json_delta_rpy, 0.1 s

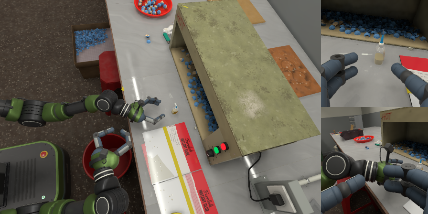R 705 -21 175, 50 86 -12, 87 -50 0, 23, tips 0 -21 129, 12 20 130, -12 20 130. L 893 72 62, 95 8 -31, 9 -100 0, 50, tips 0 34 145, 12 -33 147, -12 -33 147. Camera 745 -229 793, 19 38 -90, 96 -25 10

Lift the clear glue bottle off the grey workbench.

{"left": {"position": {"x": 5.9, "y": -2.2, "z": -4.1}, "rotation": {"roll": 0.1, "pitch": -0.2, "yaw": -0.2}, "grip": 0.33, "thumb": {"thumb_x": 0.0, "thumb_y": -2.1, "thumb_z": 0.0}, "index": {"index_x": 0.0, "index_y": 2.7, "index_z": 0.0}, "middle": {"middle_x": 0.0, "middle_y": 2.7, "middle_z": 0.0}}}
